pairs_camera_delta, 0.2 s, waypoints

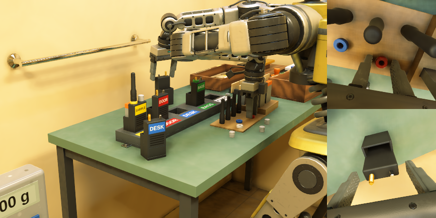R -4 -129 1590, -12 88 45, -80 18 -57, 82. L 308 14 1436, 0 95 31, 56 -26 79, 33. Base. Camera 1276, 0 -95 -31

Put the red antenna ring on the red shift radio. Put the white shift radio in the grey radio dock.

R: position x=+0 y=+15 z=+5 rotation rx=+0.0 ry=+0.0 rz=+0.1 | L: position x=+0 y=+3 z=+1 rotation rx=-0.1 ry=+0.1 rz=+0.0 | base forward=+0 left=+0 turn_left=+0.0
